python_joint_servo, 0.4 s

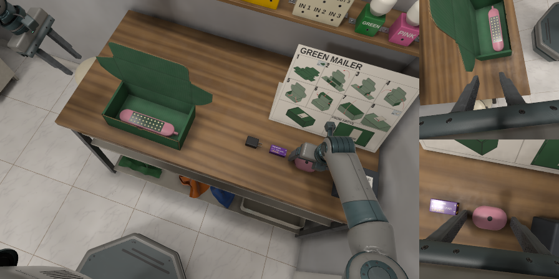R joints 104 47 -123 75 102 -60 17, 743 -440 738, 20 2 -98, 11 -99 0, 106. L joints 107 63 -89 90 109 -86 -57, 638 392 951, 19 -33 -93, -98 -8 -17, 50. Torso joints 518. Base. Camera 280 -209 1659, 39 13 -91, 41 -91 5
right.servo_j([1.823, 0.826, -2.149, 1.304, 1.782, -1.046, 0.300])
right.gripper.move(0.106)
left.servo_j([1.863, 1.091, -1.556, 1.576, 1.909, -1.506, -0.998])
left.gripper.move(0.050)
torso.move(0.518)
base.move(0.000, 0.000, 0.000)

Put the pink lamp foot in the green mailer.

right.servo_j([1.816, 0.826, -2.148, 1.305, 1.777, -1.038, 0.304])
